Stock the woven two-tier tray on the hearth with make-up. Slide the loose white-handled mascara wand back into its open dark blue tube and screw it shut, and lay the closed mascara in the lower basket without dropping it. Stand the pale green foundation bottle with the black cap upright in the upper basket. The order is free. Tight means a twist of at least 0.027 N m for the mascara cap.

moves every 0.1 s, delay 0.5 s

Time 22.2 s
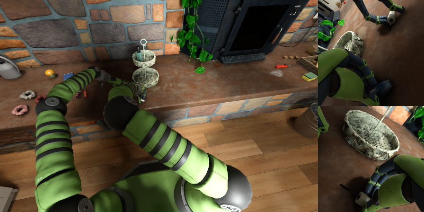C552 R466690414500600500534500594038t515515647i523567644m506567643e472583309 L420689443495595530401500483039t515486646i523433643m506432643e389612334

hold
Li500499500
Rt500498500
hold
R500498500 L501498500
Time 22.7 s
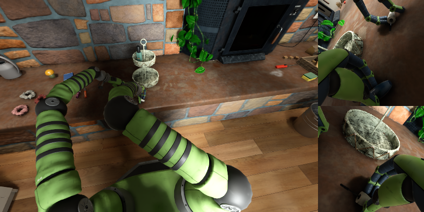C552 R466689414500600500534500594037t515516646i523567644m506567643e472583309 L420689443495595530401501483040t515487646i523432644m506432643e389612334

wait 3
R501499499t500502500i500498500m500499500 Lt500498500i500502500m500501500
Rt500505500i500494500m500495500 L500498499t500495500i500505500m500504500
Rt500505500 Lt500495500i500505500
Rt500505500i500494500m500495500 Lt500495500i500505500m500504500
Rt500505500i500494500m500495500 Lt500495500i500505500m500504500
Rt500505500i500494500m500495500 Lt500495500i500505500m500504501
Rt500505500i500494500m500495500 Lt500495500i500505500m500504501
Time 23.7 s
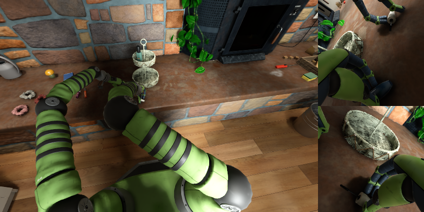C552 R466689414500600500534500594036t515515646i523566644m506567643e472583309 L420689443495595530401500483038t515485646i523432644m506432643e389611334

Rt500499500i500499499m500495500 Lt499500500i500501500m500505500
Rt500499500m500495500 Lt500498500i499502499m500501499
Rt500503500i499495498m500500499 Lt500491500i499506498m500502498
Rt500511500i499492498m500500499 Lt501483500i499509497m500503498
Rt501518500i498489497m500498498 Lt501481500i499511496m500505498
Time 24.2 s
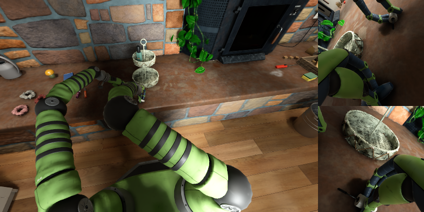C552 R466689414500600500534500594020t515523647i523557645m506558644e472583309 L420689442495595530401500483023t515478647i523440644m506439644e389611334

R501498500t501519500i498488496m500495498 L501498499
R501489500i498487495 L501489499i498512496m500506498
R502477499501499500500 L502477497500501500500t502483499
R506465497502494500500t503517499 L504466487499506498500
R512460494504487500500 L508461475499512496500
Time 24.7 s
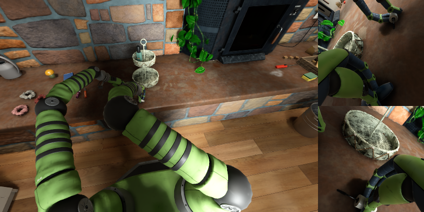C552 R466689414500600500534500594017t514523646i523556644m506556643e472583309 L420689442495595530401500483019t514475647i523441644m506440643e389611334

R518460492505481499500 L511463463498517493500
R520463491507477499500 L514466457497521492500
R520465491508476499500 L517468454497522491500
R519468490509475499500 L519469454497523490500t504483499
R517469491509476499500 L521470454497523490500
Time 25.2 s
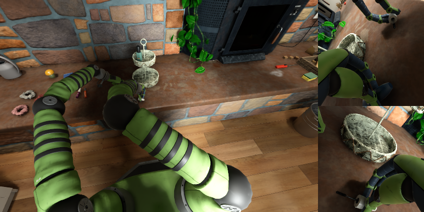C552 R467681413501600501529499596015t514525646i524556644m506555643e475576306 L421681440498595530401502488018t514474647i524442644m506441643e387606332

R515471490509476499500 L522471454497523490500
R514471491510476499500 L524472455497523490500
R513472491511476499500 L525473455497523490500
R512473492511476499500 L527474456496523490500
R510474492511476500500 L528475456496523490500
